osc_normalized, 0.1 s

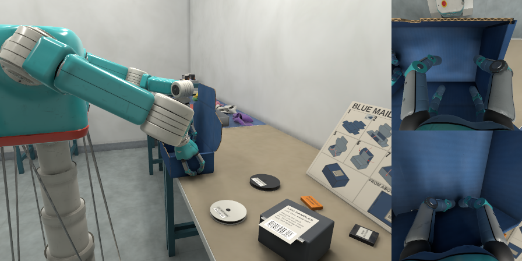R 463 -142 817, 40 0 -92, 61 -75 27, 11, tips 0 -13 120, 14 0 120, 0 12 120, -11 0 119. L 471 30 875, 0 0 -100, -64 77 0, 78, tips 0 48 123, 45 0 124, 0 -43 124, -47 0 124. Base. Camera 155 -936 1229, 34 89 -29, 93 -36 0

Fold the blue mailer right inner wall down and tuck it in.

[0.022, -0.001, 0.001, 0.000, 0.000, 0.000, 0.99, 0.000, 0.000, 0.000, 0.000, 0.000, 0.000, 0.000, 0.000, 0.000, 0.000, 0.000, 0.000, 0.003, -0.002, 0.090, 0.000, 0.000, 0.000, -0.36, 0.000, 0.000, 0.000, 0.000, 0.000, 0.000, 0.000, 0.000, 0.000, 0.000, 0.000, 0.000, 0.000, 0.000, 0.000]
